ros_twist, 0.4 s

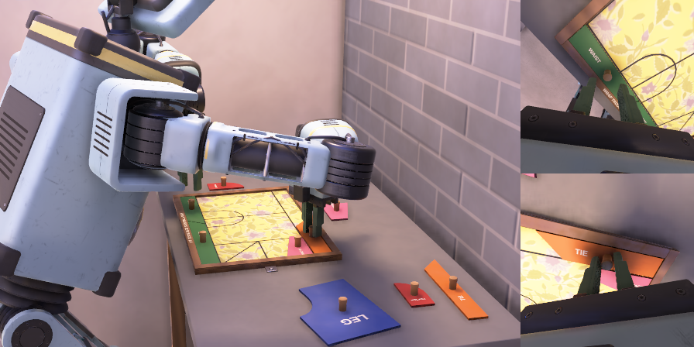R 468 -169 32, 0 0 -100, 11 -99 0, 21. L 317 126 80, 0 0 -100, 37 -93 0, 34. Base. Camera -447 -1413 696, 50 80 -33, 85 -53 0

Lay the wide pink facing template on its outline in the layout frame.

right_twist: {linear: {x: 0.001, y: 0.001, z: 0.009}, angular: {x: 0.00, y: 0.00, z: 0.00}}
right_gripper: {position: 0.034}
left_twist: {linear: {x: 0.000, y: 0.000, z: 0.000}, angular: {x: 0.00, y: 0.00, z: 0.00}}
left_gripper: {position: 0.034}
cmd_vel: {linear: {x: 0.000, y: 0.000}, angular: {z: 0.000}}
